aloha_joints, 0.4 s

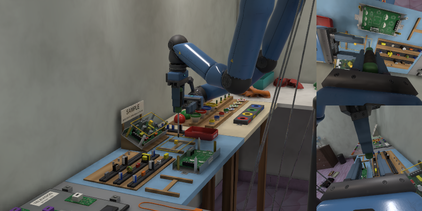R joints -3 12 53 86 -91 66, 445 27 181, -10 99 -5, 100 10 -1, 45. L joints -23 8 104 0 -113 28, 444 61 216, 0 0 -100, -9 100 0, 30. Torso joints 840. Base. Camera -392 1637 650, 49 -84 -24, -86 -50 -1
[-0.400, 0.144, 1.823, 0.001, -1.970, 0.489, 0.32, -0.054, 0.215, 0.931, 1.503, -1.589, 1.150, 0.48, 0.840, 0.000, 0.000, 0.000]

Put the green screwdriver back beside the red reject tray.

[-0.401, 0.143, 1.825, 0.001, -1.970, 0.489, 0.00, -0.134, 0.214, 0.931, 1.538, -1.515, 1.151, 0.48, 0.840, 0.000, 0.000, 0.000]
